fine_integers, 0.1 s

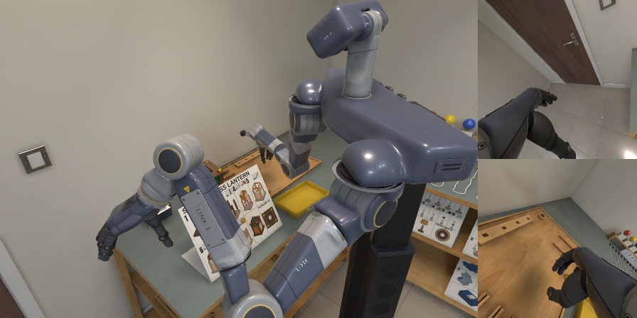R 144 -735 138, 0 0 -100, -61 -79 0, 32, tips 15 23 124, 23 70 126, 7 70 125, -10 40 66, -22 39 60. L 535 209 504, 0 0 -100, -100 0 0, 96, tips 15 12 123, 21 -106 124, 4 -106 125, -13 -107 122, -28 -104 102. Base. Camera 338 689 963, -3 -87 -49, -100 6 -4
14353,-73496,13807,-29705,10198,1,3196,1478,2290,12413,2337,6962,12574,666,7011,12516,-979,4030,6635,-2159,3881,6000,53508,20931,50438,22205,-22206,-31,9600,1505,1200,12308,2110,-10567,12423,401,-10621,12529,-1254,-10687,12155,-2814,-10438,10222,0,0,0

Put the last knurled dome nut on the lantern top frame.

8626,-74254,11542,-29745,10242,4,3232,1462,2275,12414,2339,6956,12576,581,7034,12469,-984,4032,6602,-2140,3876,6002,53502,20928,50445,22211,-22211,-39,9600,1505,1199,12308,2110,-10567,12423,401,-10621,12529,-1254,-10687,12155,-2814,-10438,10222,-3,-6,1
